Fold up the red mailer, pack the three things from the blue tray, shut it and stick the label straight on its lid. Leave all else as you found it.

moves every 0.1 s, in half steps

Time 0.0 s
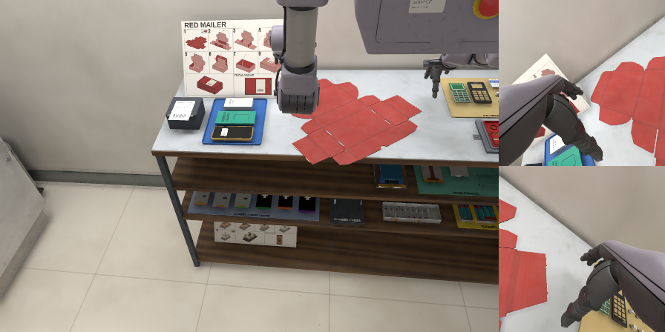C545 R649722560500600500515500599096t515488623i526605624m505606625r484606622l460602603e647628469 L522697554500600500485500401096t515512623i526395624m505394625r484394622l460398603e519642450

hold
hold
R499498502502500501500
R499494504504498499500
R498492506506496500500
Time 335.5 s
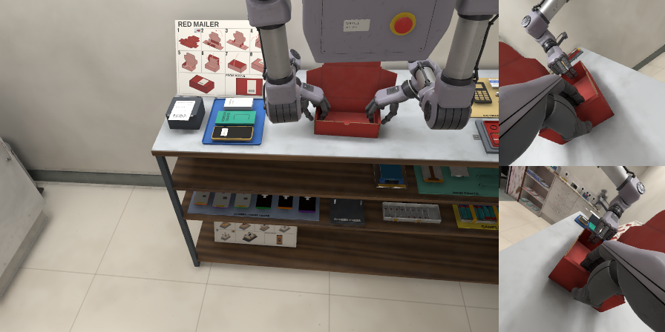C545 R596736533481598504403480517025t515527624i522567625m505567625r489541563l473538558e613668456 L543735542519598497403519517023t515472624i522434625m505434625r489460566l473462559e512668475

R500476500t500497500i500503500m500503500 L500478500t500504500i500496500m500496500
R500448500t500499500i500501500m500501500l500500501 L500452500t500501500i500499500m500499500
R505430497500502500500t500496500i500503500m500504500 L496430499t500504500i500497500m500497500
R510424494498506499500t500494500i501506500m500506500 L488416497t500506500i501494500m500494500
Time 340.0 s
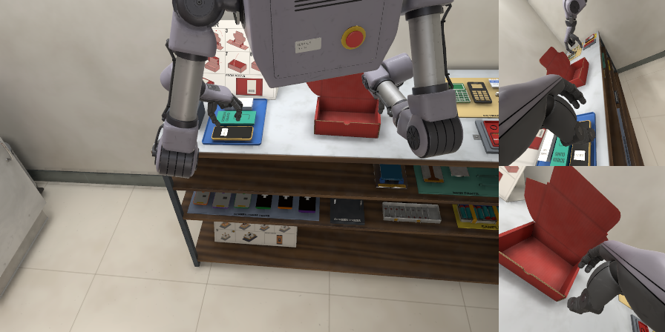C545 R586709522500600501513499599060t515509624i524584625m505585625r489540566l473538559e586651417 L462703504510599503405511471050t515485624i523421625m505421625r489460566l473462559e443660419

B470563580
B469564581
B469564581
B470561578
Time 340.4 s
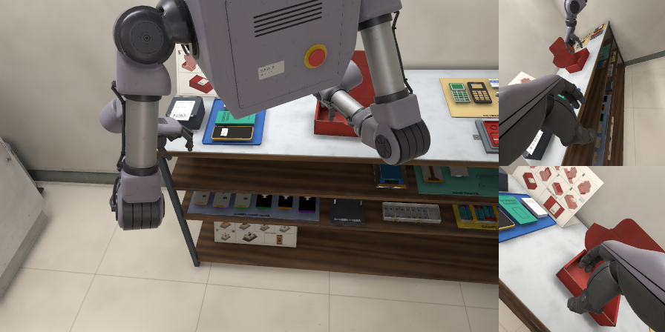C545 R544709516500600500489500599060t515509624i524584625m505585625r489540566l473538559e569651414 L427703469510599505415511449050t515485624i523421625m505421625r489460566l473462559e429660382

B473556572
B476552566
B478548560
B482542552
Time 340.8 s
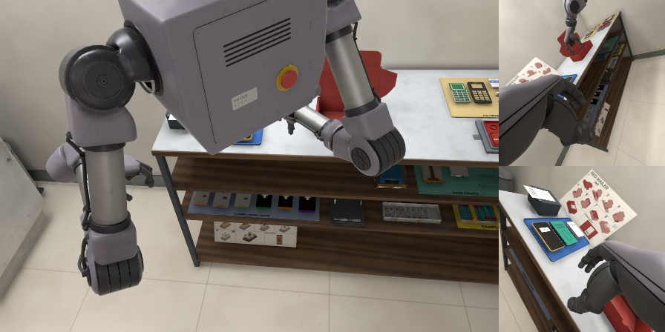C545 R510709503500600500470500595060t515509624i524584625m505585625r489540566l473538559e555651408 L405703434508599507426511433050t515485624i523421625m505421625r489460566l473462559e424660349

B486533541
B489525531
B493516520
B497507509
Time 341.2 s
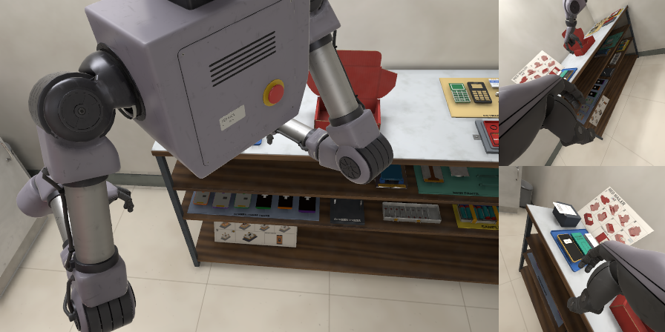C545 R495709494500600500460500592060t515509624i524584625m505585625r489540566l473538559e549651404 L397703415508599508433511426050t515485624i523421625m505421625r489460566l473462559e424660333

hold
hold
hold
hold
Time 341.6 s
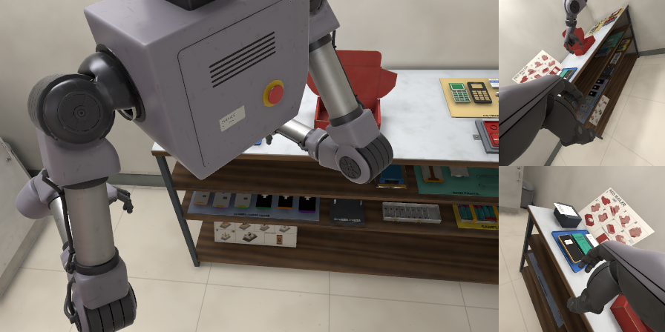C545 R495709494499600500460499592060t515509624i524584625m505585625r489540566l473538559e549651404 L397703415508599508433511426050t515485624i523421625m505421625r489460566l473462559e424660333

hold
R491504543500508500500
R480508584500518500500
R476506607500522500500
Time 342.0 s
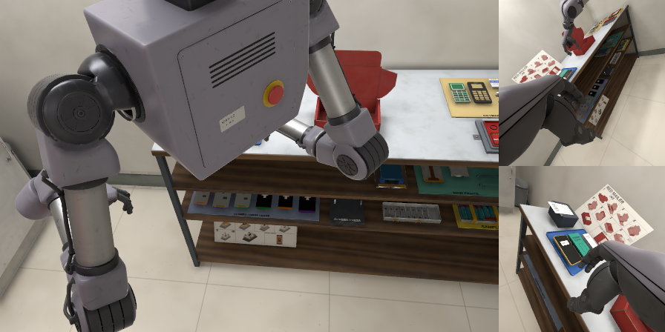C545 R493710503499600501466499594060t515509624i524584625m505585625r489540566l473538559e548656413 L397703415507599508433511426050t515485624i523421625m505421625r489460566l473462559e424660333

R476508605500522500500
R477508603501522498500
R474508605501522498500
R475508603500520500500
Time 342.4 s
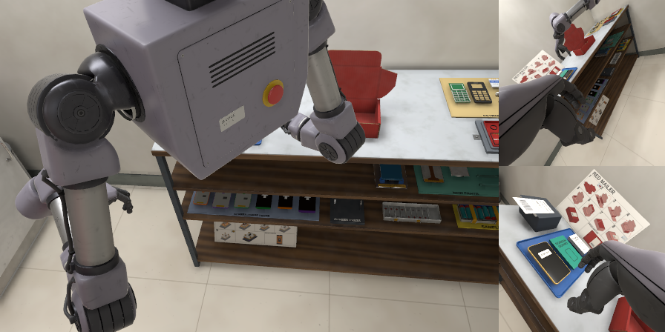C545 R488712524500600500481500598060t515509624i524584625m505585625r489540566l473538559e541664434 L397703415507599508433511426050t515485624i523421625m505421625r489460566l473462559e424660333

R477508603500522500500
R477506602501522498500
R475508603501522498500
R475508601502520499500
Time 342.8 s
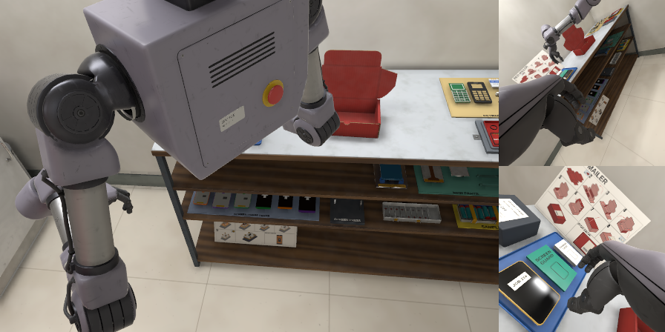C545 R483713544500600499495501600060t515509624i524584625m505585625r489540566l473538559e529667454 L397703415507599508433511426050t515485624i523421625m505421625r489460566l473462559e424660333

R477510602502520501500
R480516598500518500500
R486528593500516500500
R496546586
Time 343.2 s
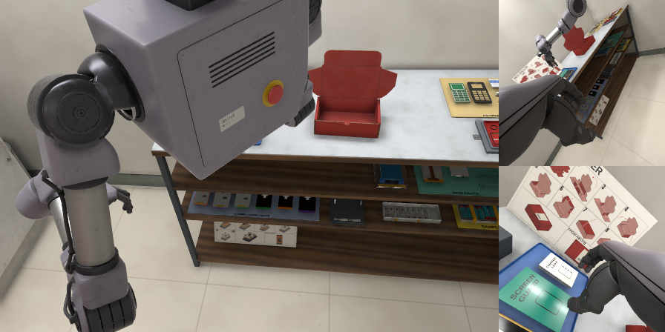C545 R478717567500600499510501599060t515509624i524584625m505585625r489540566l473538559e516664472 L397703415507599508433511426050t515485624i523421625m505421625r489460566l473462559e424660333

R503558573
R505542543
R502518515
hold
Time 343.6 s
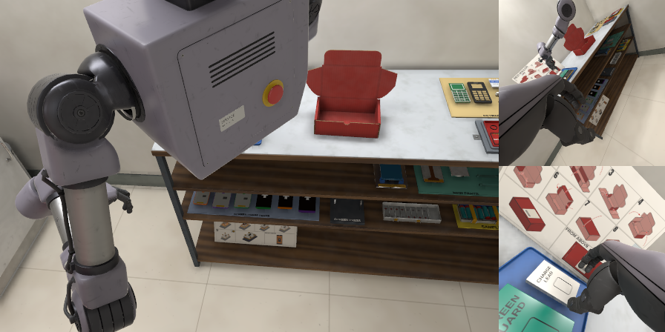C545 R479725578500600499512501599060t515509624i524584625m505585625r489540566l473538559e509660481 L397703415507599508433511426050t515485624i523421625m505421625r489460566l473462559e424660333

hold
hold
hold
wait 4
R500502500
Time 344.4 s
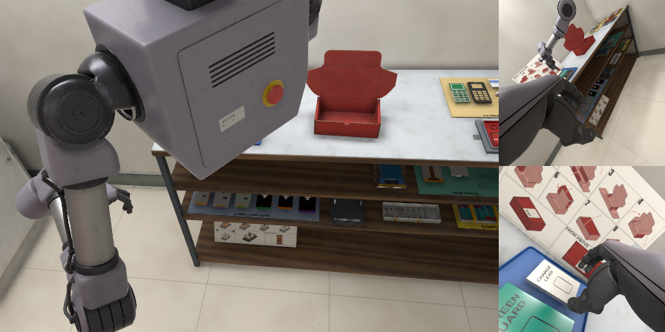C545 R479725578500600500511500599060t515509624i524584625m505585625r489540566l473538559e510660480 L397703415507599508433511426050t515485624i523421625m505421625r489460566l473462559e424660333

hold
hold
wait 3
R489528501500502500500
R481552503
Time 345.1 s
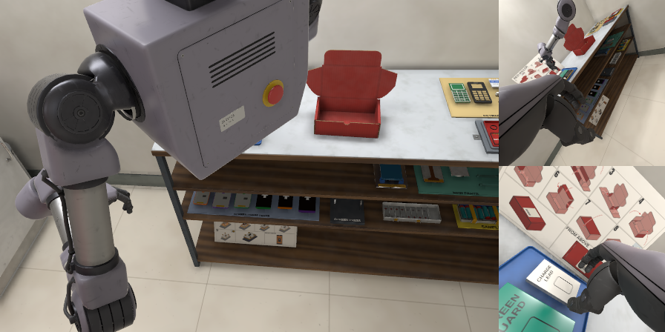C545 R479727578500600500512500599060t515509624i524584625m505585625r489540566l473538559e508660481 L398703415508599508433511426050t515485624i523421625m505421625r489460566l473462559e424660333

R472554503
R474540505
R474528505
R474518504
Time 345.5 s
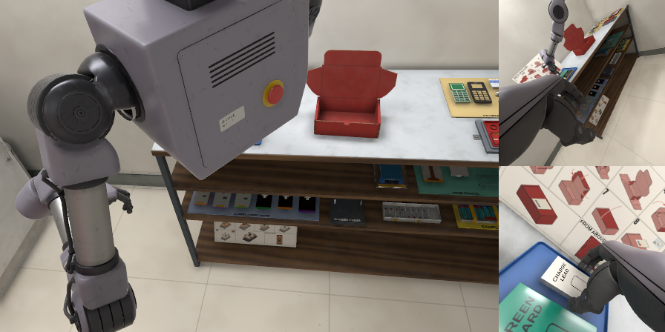C545 R473737579500600500512500599060t515509624i524584625m505585625r489540566l473538559e499656485 L397703415507599508433511426050t515485624i523421625m505421625r489460566l473462559e424660333

R483510502
hold
R500500500
hold
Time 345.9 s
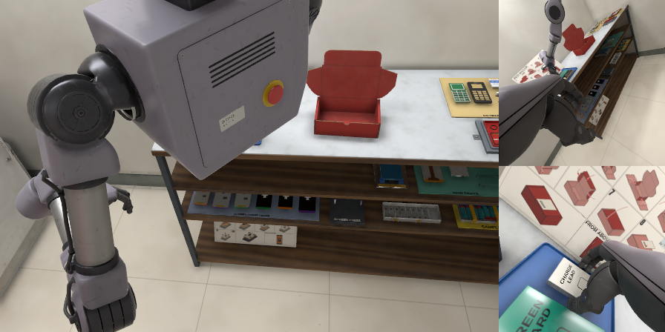C545 R471738579500600500512500599060t515509624i524584625m505585625r489540566l473538559e496655487 L397703415507599508433511426050t515485624i523421625m505421625r489460566l473462559e424660333

Rt500505500i500497500m500497500
Rt500506500i500495500m500495500
Rt500506500
Rt500505500i500495500m500495500
Rt500503500i500499500m500499500
Rt501507500i500497500m500498500r500500498l500500498
Rr500500497
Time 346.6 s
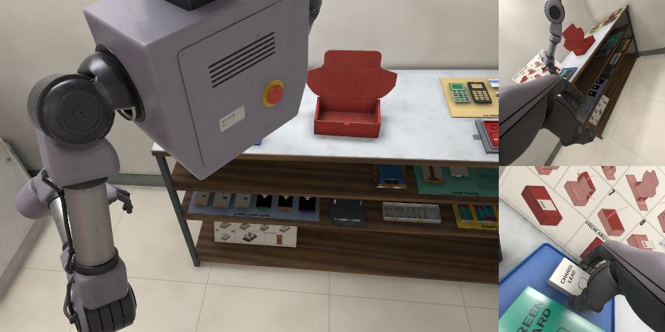C545 R470738579500600500512500599052t515513624i524581626m505581625r489540565l473538559e496655487 L397703415507599508433511426050t515485624i523421625m505421625r489460566l473462559e424660333

Rt501508499m500497499l500500497
Ri500496499m500496499r500500497
Rr500500497l500500498
Rl500500498
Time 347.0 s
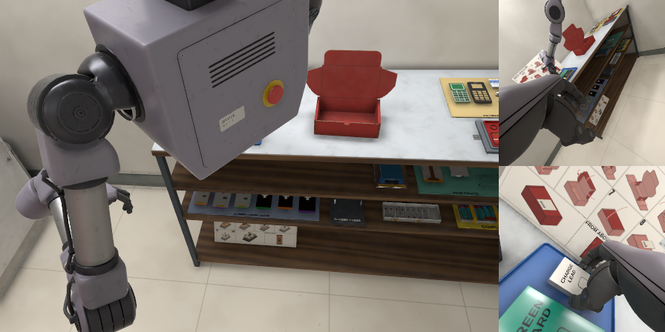C545 R471738579500600500512500599051t515514624i524581625m505581625r489540561l473538556e496655487 L397703415507599508433511426050t515485624i523421625m505421625r489460566l473462559e424660333

Ri500496500r500501497l500500498
hold
R502498501r500501498l500501498
hold
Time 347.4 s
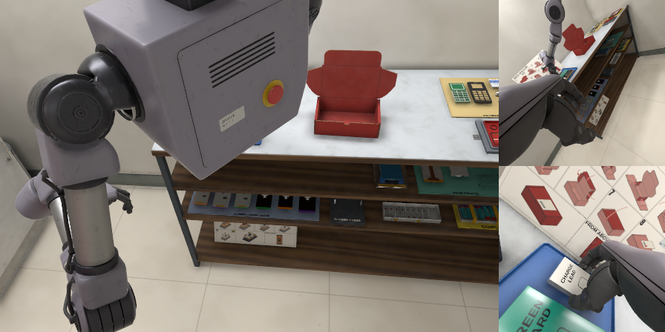C545 R471738579500600500512500599051t515514624i524581625m505581625r488541558l473538554e496655487 L397703415507599508433511426050t515485624i523421625m505421625r489460566l473462559e424660333

R501500502
hold
hold
R502474499
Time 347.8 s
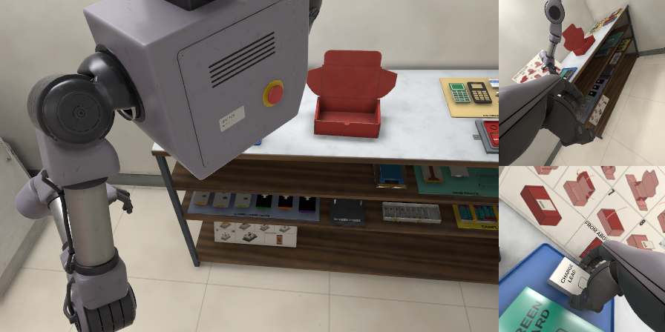C545 R471738579500600500512500599051t515514624i524581625m505581625r488542558l473539553e496655487 L397703415507599508433511426050t515485624i523421625m505421625r489460566l473462559e424660333

R508446494
R528428481
R547426465
R560436452
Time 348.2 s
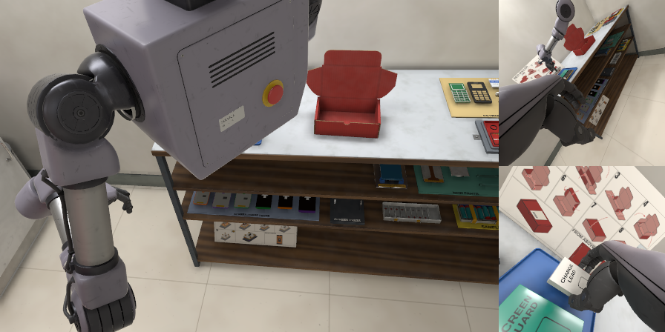C545 R476725575500600500512500599051t515514624i524581625m505581625r488542558l473539553e508661479 L397703415508599508433511426050t515485624i523421625m505421625r489460566l473462559e424660333

R565450441500502500500
R568472431
R572488424498504499500
R572496422498504499500
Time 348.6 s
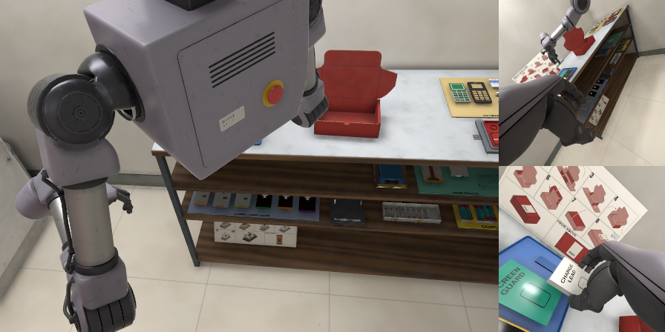C545 R490717562500600500514500599051t515514624i524581625m505581625r488542558l473539553e528664466 L397703415508599508433511426050t515485624i523421625m505421625r489460566l473462559e424660333

R577498421
R579500430500504500500
R583500437
R584500450
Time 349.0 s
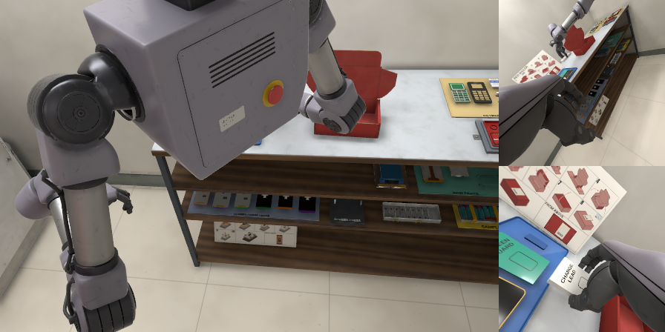C545 R506717546500600501517499599051t515514624i524581625m505581625r488542558l473539553e550660455 L397703415508599508433511426050t515485624i523421625m505421625r489460566l473462559e424660333

R589502460498502499500
R597502470t499507500r500501499l500501499
R602502482
R604502490
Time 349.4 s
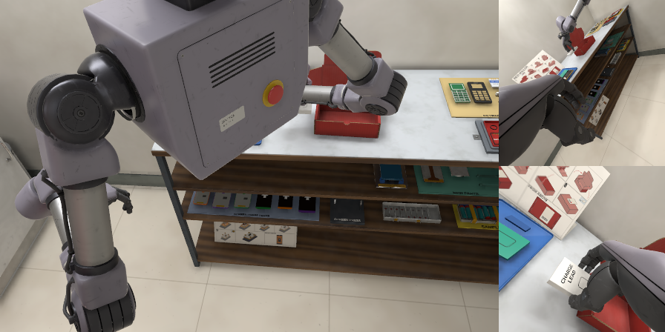C545 R526717540500600500517500598052t514514624i524580625m505581625r488542557l472539552e572645454 L397703415508599508433511426050t515485624i523421625m505421625r489460566l473462559e424660333

R605504495
R609504496
R606504497t502508499
R604510499
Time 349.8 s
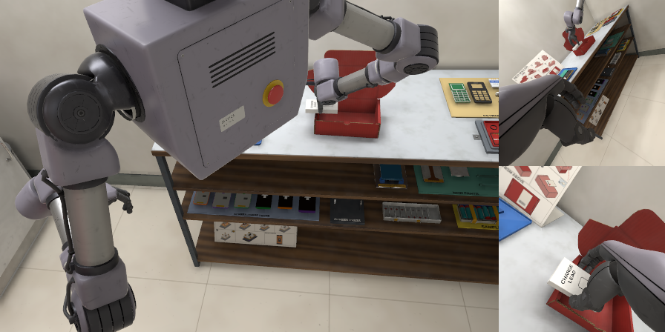C545 R549718539500600500517500599051t514514624i524580625m505581625r488543557l472539552e588623462 L397703415508599508433511426050t515485624i523421625m505421625r489460566l473462559e424660333

R599516499
R593524502
R581526505
R549518503
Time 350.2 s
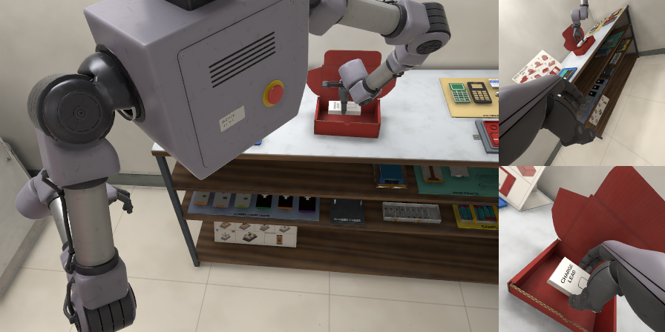C545 R568722539500600500517500598051t515514624i524580625m505581625r488543557l472539552e591616465 L397703415508599508433511426050t515485624i523421625m505421625r489460566l473462559e424660333

R518506501
hold
hold
hold
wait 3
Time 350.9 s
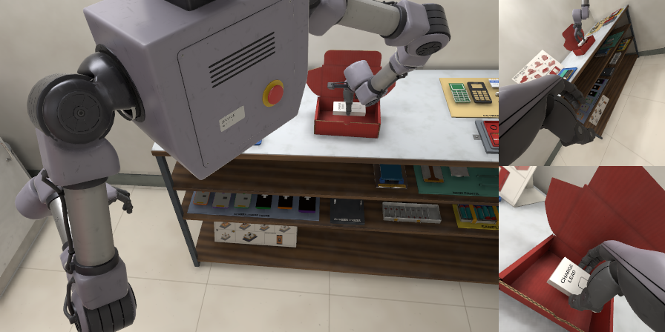C545 R570723540500600500517500598051t515514624i524580625m505581625r488543557l472539552e591616465 L397703415507599508433511426050t515485624i523421625m505421625r489460566l473462559e424660333

hold
R501528504500502500500
R502556509500504500500
R497570505500504500500
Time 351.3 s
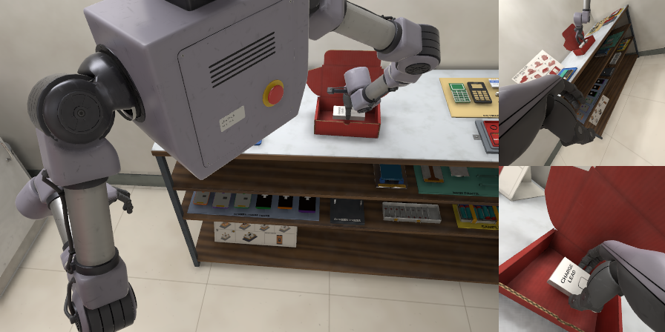C545 R571731540500600499519501598051t515514624i524580625m505581625r488543557l472539552e587625460 L397703415507599508433511426050t515485624i523421625m505421625r489460566l473462559e425660333

R498562508500504500500
R500548506
R499534502t500506500i500497500m500497500
R500516500t500502500i500499500m500499500
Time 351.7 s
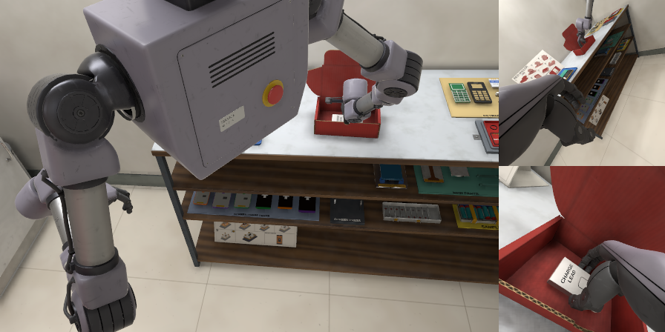C545 R570740541500600499521501598052t515514624i524581625m505581625r488543557l472539552e578638457 L397703415507599508433511426050t515485624i523421625m505421625r489460566l473462559e424660333

Rt500499500i500501500m500501500
hold
Rt500499500i500501500m500501500
Ri500501500m500501500
Rt500497500i500503500m500503500
hold
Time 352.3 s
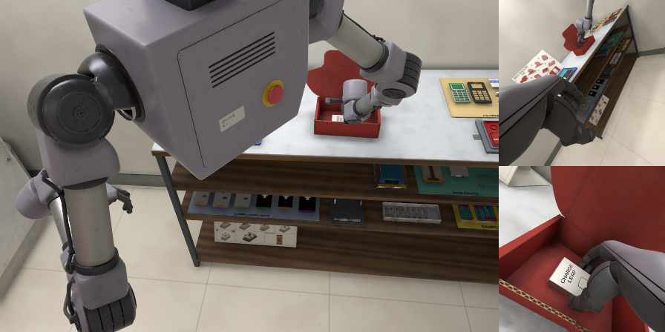C545 R570740541500600500521500598058t514511624i524584625m505584625r488543557l472539552e578639457 L397703415507599508433511426050t515485624i523421625m505421625r489460566l473462559e424660333

Ri500501500m500501500r500499503l500499503
Rr500498506l500499505
Rr500498507l500498505
Rr500499505l500499504
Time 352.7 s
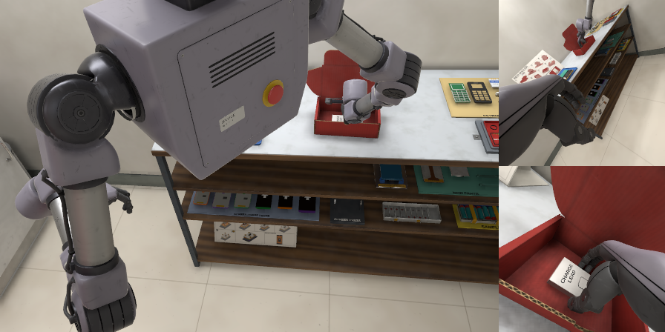C545 R570740541500600500521500598059t514510624i524584625m505584625r489540563l473538557e578639457 L397703415507599508433511426050t515485624i523421625m505421625r489460566l473462559e424660333

Rr500500503l500499503
Rr500500502l500500502
hold
R500494500
R502464501
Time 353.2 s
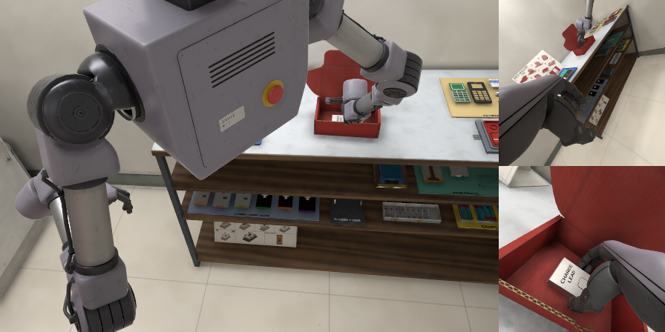C545 R570739541500600500521501598059t514510624i524584625m505584625r489540566l473538559e578639457 L397703415507599508433511426050t515485624i523421625m505421625r489460566l473462559e424660333

R500430500
R489416501
R471424501500500500500
R438442498
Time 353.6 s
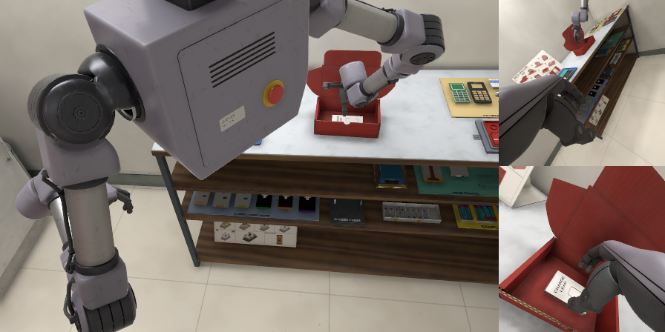C545 R566723541500600500521500598059t514510624i524584625m505584625r489540566l473538559e589621463 L397703415508599508433511426050t515485624i523421625m505421625r489460566l473462559e424660333

R414458498
R397476499
R391486504
R391494506
